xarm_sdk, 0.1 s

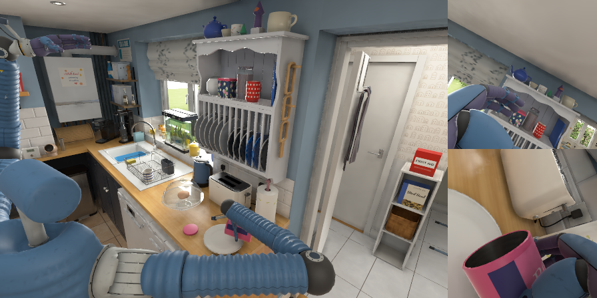R 522 -594 82, -7 -26 -96, 98 -21 -2, 102, tips 16 -35 132, 26 83 145, 7 82 144, -11 82 140. L 457 79 993, -14 -98 -11, -94 17 -31, 116, tips 15 27 139, 23 -111 142, 6 -111 142, -11 -111 137. Camera -446 -518 935, 93 2 -36, 3 -100 2
right.set_servo_cartesian([521.8, -594.2, 81.8, -179.0, 15.6, 77.9])
right.set_gripper_position(748)
right.move_thumb(16.3, -34.8, 132.3)
right.move_index(25.5, 82.5, 145.2)
right.move_middle(6.8, 82.4, 144.5)
right.move_ring(-11.5, 81.7, 139.9)
left.set_servo_cartesian([457.0, 78.6, 993.2, -110.3, -70.8, -168.8])
left.set_gripper_position(850)
left.move_thumb(15.1, 26.8, 138.8)
left.move_index(23.1, -110.9, 142.2)
left.move_middle(6.0, -110.8, 142.1)
left.move_ring(-10.5, -111.5, 137.5)

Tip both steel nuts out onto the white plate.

right.set_servo_cartesian([507.7, -605.7, 74.7, -177.7, 23.8, 79.9])
right.set_gripper_position(639)
right.move_thumb(15.6, -24.9, 137.1)
right.move_index(24.3, 74.1, 144.3)
right.move_middle(6.8, 77.6, 143.6)
right.move_ring(-10.8, 73.8, 138.6)
left.set_servo_cartesian([457.0, 78.5, 993.2, -110.1, -70.8, -169.0])
